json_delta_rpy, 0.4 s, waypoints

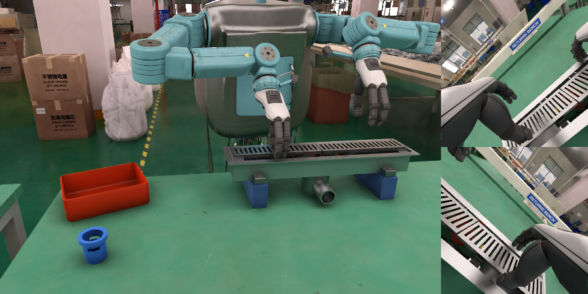R 470 -108 132, 2 0 -100, 98 -17 2, 67, tips 15 6 125, 21 88 126, 4 88 126. L 507 107 201, 2 -1 -100, -98 17 -2, 67, tips 15 -5 124, 21 -88 125, 4 -88 125. Base. Camera 1185 -457 438, -90 26 -36, 28 96 -1

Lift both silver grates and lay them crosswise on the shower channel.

{"right": {"position": {"x": -0.2, "y": 0.1, "z": -0.6}, "thumb": {"thumb_x": -0.2, "thumb_y": 0.0, "thumb_z": -0.1}, "middle": {"middle_x": -0.1, "middle_y": 0.5, "middle_z": -0.8}}, "left": {"position": {"x": -0.2, "y": 0.5, "z": -4.0}, "grip": 0.66, "thumb": {"thumb_x": 0.0, "thumb_y": -1.2, "thumb_z": 0.0}, "index": {"index_x": 0.0, "index_y": 2.0, "index_z": 0.0}, "middle": {"middle_x": 0.0, "middle_y": 0.9, "middle_z": 0.0}}}
